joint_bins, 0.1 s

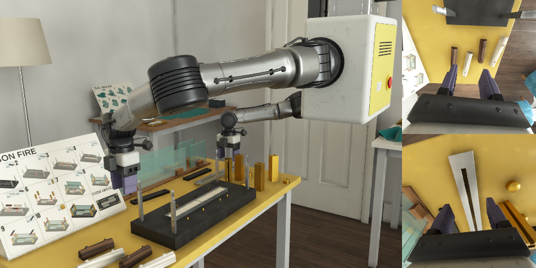R joints 49 31 -64 74 57 -83 -51, 574 -235 873, 0 0 -100, -100 4 0, 66. L joints 83 76 -106 99 85 -68 -76, 444 497 996, 0 0 -100, -99 16 0, 45. Torso joints 456. Base. Camera -320 1151 1369, 59 -78 -23, -80 -60 -3

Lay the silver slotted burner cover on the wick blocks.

128 128 128 128 128 128 128 179 121 126 128 111 135 135 111 122 128 128 128 128
